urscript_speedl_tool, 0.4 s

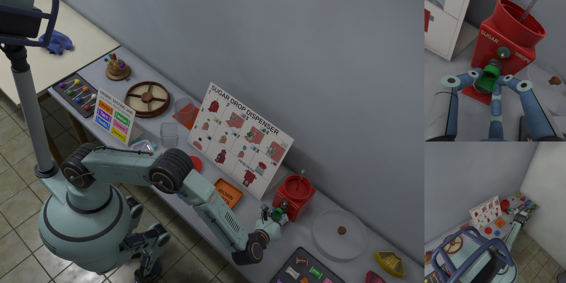R 255 1261 604, 55 47 69, 77 4 -64, 19, tips 0 -33 149, 6 7 146, -6 7 146. Base. Camera 1324, 1 80 60, 100 -1 0

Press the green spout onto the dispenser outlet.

speedl(in_tool([0.006, 0.002, 0.028, 0.02, 0.01, 0.00]), a=5)
rq_move(248)
set_thumb([0.000, 0.000, 0.000])
set_index([0.000, 0.000, 0.000])
set_middle([0.000, 0.000, 0.000])
set_base([0.000, 0.000, 0.000])
